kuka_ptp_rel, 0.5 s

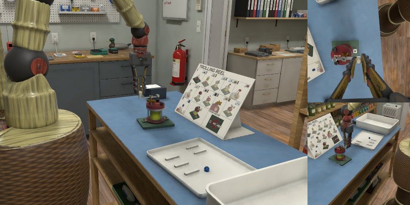R joints -21 14 32 89 0 45 -53, 560 206 181, 0 -1 -100, -97 26 0, 19. Torso joints 269. Camera -143 -969 553, 53 79 -30, 84 -55 2

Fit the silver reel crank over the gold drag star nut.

PTP_REL {A1 -0.06, A2 0.24, A3 0.28, A4 0.07, A5 -0.01, A6 -0.60, A7 0.07}
GRIP(13.4)
